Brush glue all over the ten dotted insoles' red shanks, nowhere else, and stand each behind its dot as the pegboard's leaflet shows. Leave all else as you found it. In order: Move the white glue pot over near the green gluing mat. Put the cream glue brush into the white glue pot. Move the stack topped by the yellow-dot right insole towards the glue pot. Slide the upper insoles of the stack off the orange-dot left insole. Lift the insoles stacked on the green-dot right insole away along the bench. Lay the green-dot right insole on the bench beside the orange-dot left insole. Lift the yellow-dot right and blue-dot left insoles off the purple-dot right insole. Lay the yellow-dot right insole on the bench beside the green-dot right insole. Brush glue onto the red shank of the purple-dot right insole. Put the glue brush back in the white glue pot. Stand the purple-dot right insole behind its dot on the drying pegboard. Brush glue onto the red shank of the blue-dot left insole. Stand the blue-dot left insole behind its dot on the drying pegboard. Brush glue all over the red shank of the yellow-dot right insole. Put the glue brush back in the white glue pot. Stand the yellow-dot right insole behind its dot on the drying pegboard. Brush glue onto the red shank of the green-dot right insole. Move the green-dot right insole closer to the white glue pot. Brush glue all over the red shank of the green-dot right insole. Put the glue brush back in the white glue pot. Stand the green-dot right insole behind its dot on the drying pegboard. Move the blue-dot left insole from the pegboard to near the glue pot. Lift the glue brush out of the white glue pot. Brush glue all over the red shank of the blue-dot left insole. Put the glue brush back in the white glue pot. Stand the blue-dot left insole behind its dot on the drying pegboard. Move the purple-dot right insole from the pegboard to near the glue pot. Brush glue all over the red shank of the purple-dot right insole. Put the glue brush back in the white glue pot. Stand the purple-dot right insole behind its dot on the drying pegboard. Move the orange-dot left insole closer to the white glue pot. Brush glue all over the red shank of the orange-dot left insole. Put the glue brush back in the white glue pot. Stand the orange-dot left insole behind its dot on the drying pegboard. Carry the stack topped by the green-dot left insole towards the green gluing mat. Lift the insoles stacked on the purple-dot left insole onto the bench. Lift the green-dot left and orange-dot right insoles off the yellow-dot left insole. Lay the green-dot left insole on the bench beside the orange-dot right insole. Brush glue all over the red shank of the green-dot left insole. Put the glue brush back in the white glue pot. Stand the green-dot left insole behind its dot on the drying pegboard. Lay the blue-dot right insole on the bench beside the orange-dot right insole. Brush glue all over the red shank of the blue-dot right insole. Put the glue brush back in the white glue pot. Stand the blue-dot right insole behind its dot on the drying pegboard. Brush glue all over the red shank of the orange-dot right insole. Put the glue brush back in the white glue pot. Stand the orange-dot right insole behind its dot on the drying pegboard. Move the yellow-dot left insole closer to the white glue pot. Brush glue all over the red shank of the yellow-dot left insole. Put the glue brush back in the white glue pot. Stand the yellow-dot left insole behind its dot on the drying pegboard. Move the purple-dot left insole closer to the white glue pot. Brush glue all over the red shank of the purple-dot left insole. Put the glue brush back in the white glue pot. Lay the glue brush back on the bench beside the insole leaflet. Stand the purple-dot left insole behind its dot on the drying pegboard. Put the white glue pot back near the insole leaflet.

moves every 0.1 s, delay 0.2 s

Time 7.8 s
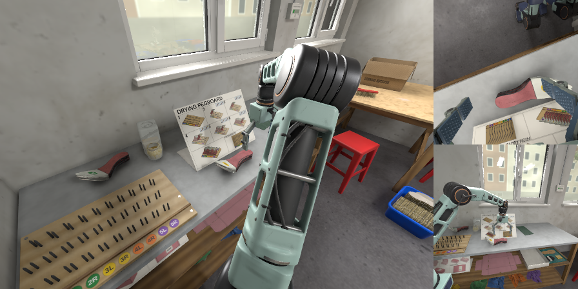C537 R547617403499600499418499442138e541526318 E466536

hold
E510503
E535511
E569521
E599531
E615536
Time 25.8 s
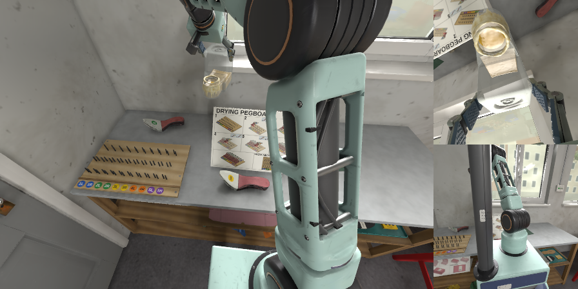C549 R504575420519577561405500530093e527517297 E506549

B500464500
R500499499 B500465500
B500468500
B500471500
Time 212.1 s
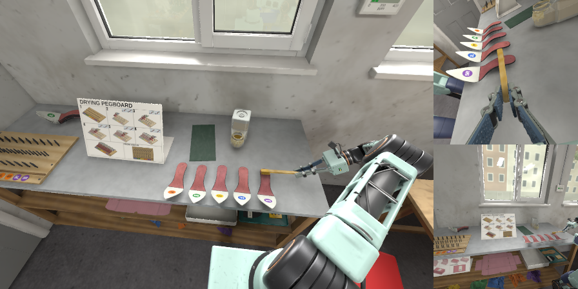C549 R600682362416554496508520598013e611590314 E506549

R500505500
R492502501500500499500
R487501502
R496500501
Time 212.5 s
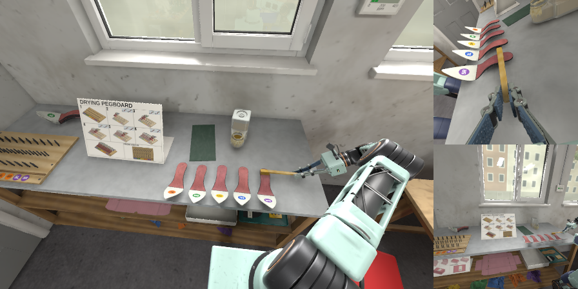C549 R600685362416554496509521597013e611594314 E506549

R511499499
R519499497
R517500497500500500500
R503501500
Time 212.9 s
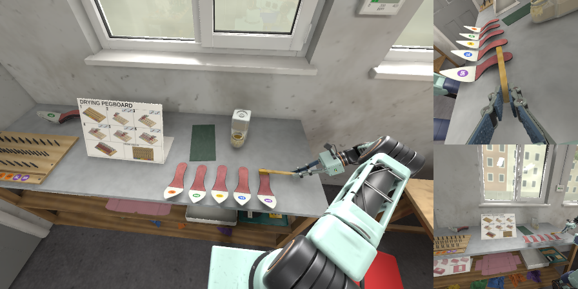C549 R599685362417555496509521597013e610593314 E506549

R488500502
R481500503
R484500502
R497500500
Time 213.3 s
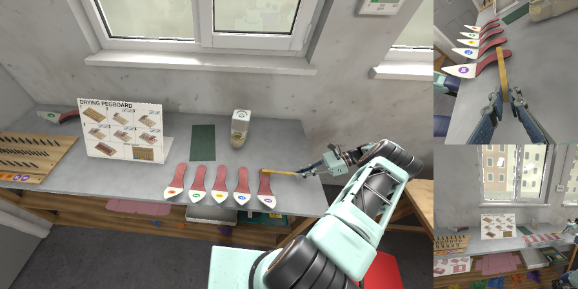C549 R600685362416555496509521597013e610594314 E506549

R512499499500500499500
R519500497
R516500498
R502500499
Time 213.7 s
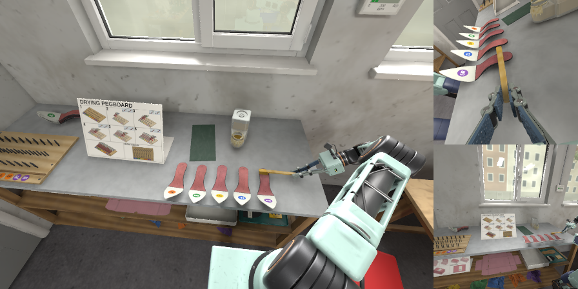C549 R599685362417556496509521597013e610592315 E506549

R488500501
R481500503
R484500503
R498500501500499500500
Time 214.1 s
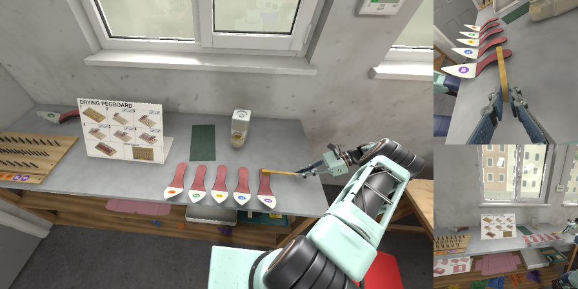C549 R600685362417556496509521597013e610593314 E506549

R512499498
R518500497
R516500498
R502500500
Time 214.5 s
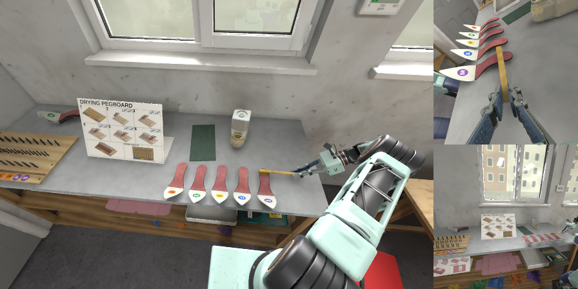C549 R599685362417556495508521598013e610592315 E506549

R488500501500500499500
R482500502
R484500503
R497500501
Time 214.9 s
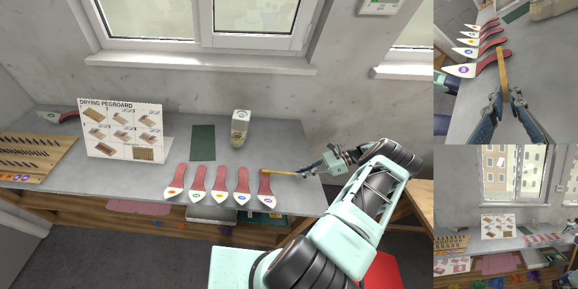C549 R600685362417556495508521598013e610593314 E506549

R512499498
R519499497
R516500498
R502500500
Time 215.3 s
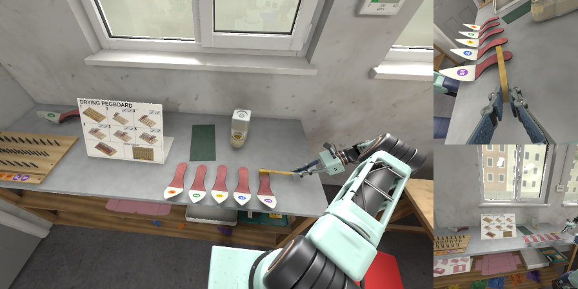C549 R599685362418557495508521598013e610591315 E506549

R488500501500500499500
R482500502
R484500502
R497500501
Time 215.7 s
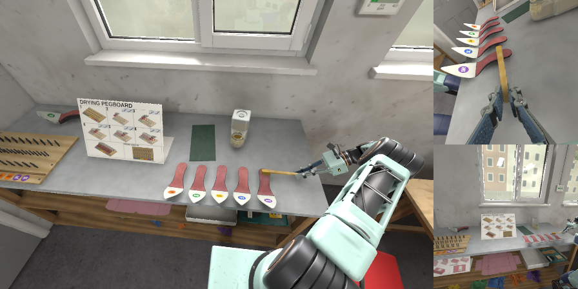C549 R600685362418557495508520598013e610592315 E506549

R512499499
R519500497
R516500497
R502500500
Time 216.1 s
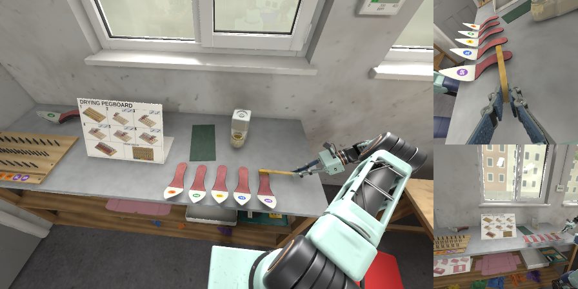C549 R598685363418557495508520598013e610590315 E506549

R488500502
R481501503499500499500
R484500502
R498500500
